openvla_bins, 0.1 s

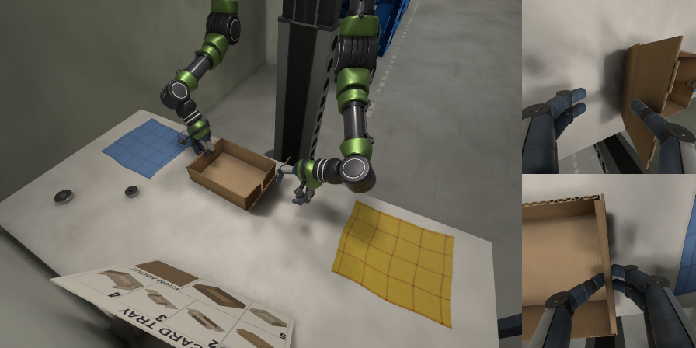R -210 -76 902, 1 65 76, -84 -41 37, 4, tips 0 -11 143, 12 10 145, -12 10 145. L 85 47 745, -41 42 81, -73 -69 -1, 61, tips 0 39 145, 12 -40 146, -12 -40 147. Base. Camera 693, -2 -66 -76

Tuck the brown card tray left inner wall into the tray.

128 128 128 128 128 128 0 128 128 128 128 128 128 128 128 128 123 125 129 130 127 129 112 128 138 129 128 121 129 128 122 129 128 128 128
